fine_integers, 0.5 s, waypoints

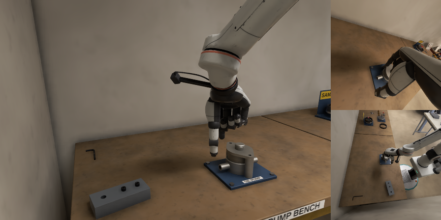R 558 -92 127, 2 -1 -100, 62 -79 2, 69, tips 22 1 177, 21 121 178, 9 62 106, -14 57 93, -30 55 85. Base. Camera 64 348 399, 85 -45 -26, -47 -88 -3
55765,-9237,12668,29569,10227,182,6871,2153,116,17700,2127,12060,17799,865,6174,10578,-1382,5735,9327,-3013,5502,8458,0,0,0

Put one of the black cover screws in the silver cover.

57197,3189,10356,28631,12798,135,4018,2159,1943,17684,2372,9649,15683,866,6148,10593,-1388,5746,9274,-2979,5509,8427,11,4,4
